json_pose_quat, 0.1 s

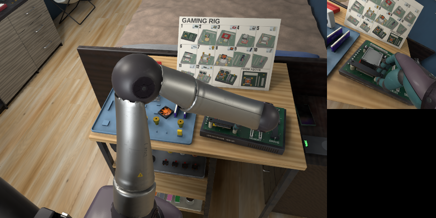R 465 -205 93, 4 22 -97, 100 -2 4, 11, tips 15 34 124, 24 60 125, 6 60 125, -10 43 56, -22 42 51. Base. Camera -109 -193 774, 62 28 -73, 33 -94 -8
{"arm": {"position": [0.465, -0.205, 0.093], "rotation": [0.065, -0.707, -0.698, -0.092], "gripper": 0.011, "thumb": [0.015, 0.034, 0.124], "index": [0.024, 0.060, 0.125], "middle": [0.006, 0.060, 0.125], "ring": [-0.010, 0.043, 0.056], "little": [-0.022, 0.042, 0.051]}, "base": [0.000, 0.000, 0.000]}

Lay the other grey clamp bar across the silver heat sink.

{"arm": {"position": [0.465, -0.204, 0.085], "gripper": 0.000, "thumb": [0.017, 0.052, 0.118], "index": [0.022, 0.051, 0.122], "middle": [0.005, 0.052, 0.121], "ring": [-0.010, 0.043, 0.055]}}
